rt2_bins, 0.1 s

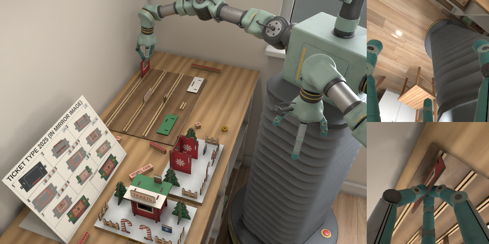R 216 -843 108, 7 -11 -99, -50 86 -13, 0, tips 0 -10 146, 5 4 146, -4 4 145. L 310 89 317, 0 0 -100, 0 -100 0, 142, tips 0 82 147, 71 -41 147, -71 -41 147. Base. Camera 1062 436 1053, -48 -56 -67, -76 65 0

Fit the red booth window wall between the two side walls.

0 131 135 139 128 128 128 172 128 128 128 128 128 128 128 128 128 128 128 128 128 128 128 0 128 128 128 128 128 128 128 128 128 128 128 128
